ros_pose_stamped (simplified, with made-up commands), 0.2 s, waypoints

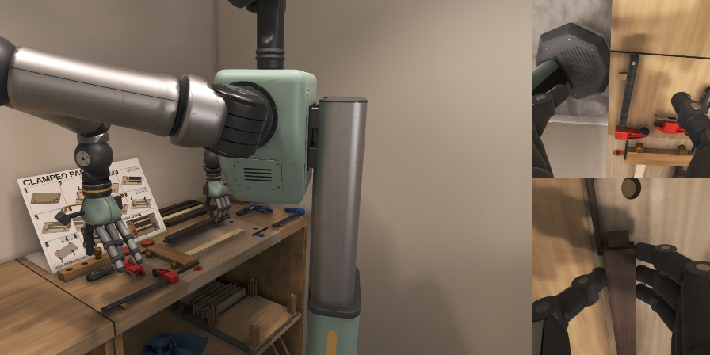R 360 -477 903, -3 0 -100, -92 39 3, 22, tips 0 -21 144, 23 20 146, 0 19 146, -23 19 146. L 408 150 1023, 0 1 -100, 91 -41 0, 99, tips 0 59 145, 23 -102 129, 0 -58 146, -23 -102 129. Base. Camera -119 852 1413, 20 -95 -24, -98 -21 1
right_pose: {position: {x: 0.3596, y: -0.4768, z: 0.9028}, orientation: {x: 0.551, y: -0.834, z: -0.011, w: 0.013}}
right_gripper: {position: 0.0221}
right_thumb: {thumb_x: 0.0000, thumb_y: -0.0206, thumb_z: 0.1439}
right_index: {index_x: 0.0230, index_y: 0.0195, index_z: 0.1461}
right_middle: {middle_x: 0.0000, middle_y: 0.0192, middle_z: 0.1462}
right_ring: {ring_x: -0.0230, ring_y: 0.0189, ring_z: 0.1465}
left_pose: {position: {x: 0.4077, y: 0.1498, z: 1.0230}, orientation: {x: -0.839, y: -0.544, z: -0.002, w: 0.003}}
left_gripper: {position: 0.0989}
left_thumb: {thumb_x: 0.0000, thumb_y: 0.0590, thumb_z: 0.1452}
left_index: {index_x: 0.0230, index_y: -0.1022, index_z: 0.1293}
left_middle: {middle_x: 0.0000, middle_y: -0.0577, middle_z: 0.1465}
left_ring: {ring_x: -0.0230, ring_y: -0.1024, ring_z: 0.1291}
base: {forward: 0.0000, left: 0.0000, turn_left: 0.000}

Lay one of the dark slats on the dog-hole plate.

right_pose: {position: {x: 0.3615, y: -0.4703, z: 0.8847}, orientation: {x: 0.547, y: -0.837, z: 0.001, w: 0.004}}
right_gripper: {position: 0.0081}
right_thumb: {thumb_x: 0.0000, thumb_y: 0.0027, thumb_z: 0.1342}
right_index: {index_x: 0.0230, index_y: 0.0058, index_z: 0.1416}
right_middle: {middle_x: 0.0000, middle_y: 0.0065, middle_z: 0.1421}
right_ring: {ring_x: -0.0230, ring_y: 0.0049, ring_z: 0.1415}
left_pose: {position: {x: 0.4078, y: 0.1493, z: 1.0226}, orientation: {x: -0.839, y: -0.544, z: -0.002, w: 0.003}}
left_gripper: {position: 0.0996}
left_thumb: {thumb_x: 0.0000, thumb_y: 0.0594, thumb_z: 0.1451}
left_index: {index_x: 0.0230, index_y: -0.1020, index_z: 0.1290}
left_middle: {middle_x: 0.0000, middle_y: -0.0577, middle_z: 0.1464}
left_ring: {ring_x: -0.0230, ring_y: -0.1020, ring_z: 0.1292}
base: {forward: 0.0002, left: -0.0003, turn_left: 0.000}
